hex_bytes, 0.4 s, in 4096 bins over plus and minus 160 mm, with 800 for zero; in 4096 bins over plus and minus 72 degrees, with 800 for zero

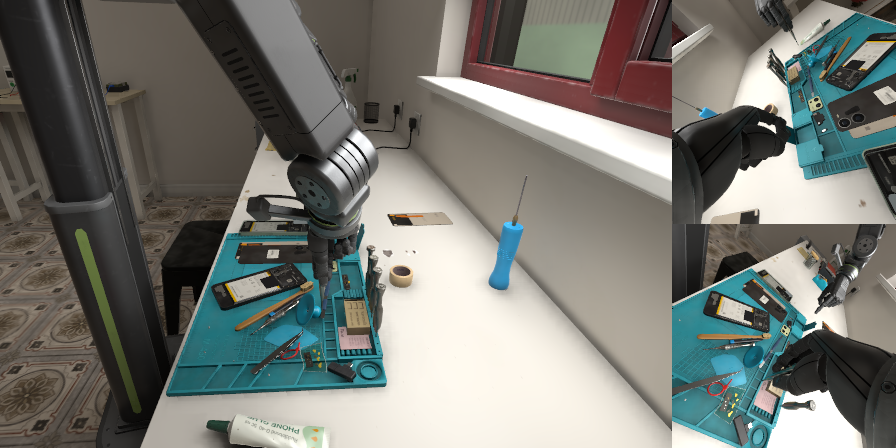R -12 301 437, 0 100 -7, 1 7 100, 1, tips 11 33 105, 21 47 105, 5 46 105, -8 35 52, -18 34 46. L 26 338 781, -6 100 -1, -38 -1 92, 0, tips 28 -65 79, 24 -89 104, 5 -33 54, -8 -32 49, -18 -31 46. Base. Camera 1180, 1 45 89, 100 -2 0

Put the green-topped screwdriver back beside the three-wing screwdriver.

63B72981F80084BB5FFFF800800800800800800800800800800800800800800800800800800800800800FFF800800800800800800800800800800800800800800800800800800
